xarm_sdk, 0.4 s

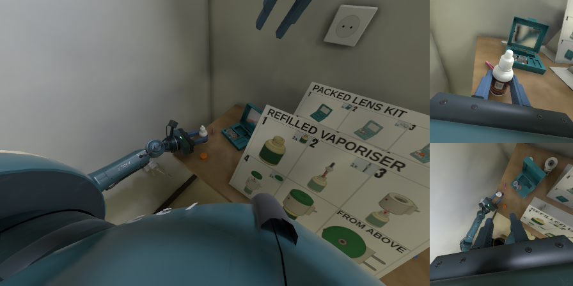R 463 22 446, 21 38 -90, 29 -90 -32, 34. L 518 207 38, 77 -59 -25, -61 -79 -2, 35. Base. Head 17 49. Camera 104 23 505, 63 19 -75, 29 -96 0
right.set_servo_cartesian([462.6, 21.8, 445.7, -160.6, -17.4, 12.0])
right.set_gripper_position(262)
left.set_servo_cartesian([517.8, 207.3, 38.0, -176.6, -75.2, -40.9])
left.set_gripper_position(268)
base.move(0.0, 0.0, 0.0)
head.move(17.0, 48.9)

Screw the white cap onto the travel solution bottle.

right.set_servo_cartesian([463.1, 21.8, 445.7, -160.6, -17.4, 12.0])
right.set_gripper_position(266)
left.set_servo_cartesian([517.9, 207.3, 34.0, -176.6, -75.1, -40.8])
left.set_gripper_position(195)
base.move(-0.2, 0.1, 0.0)
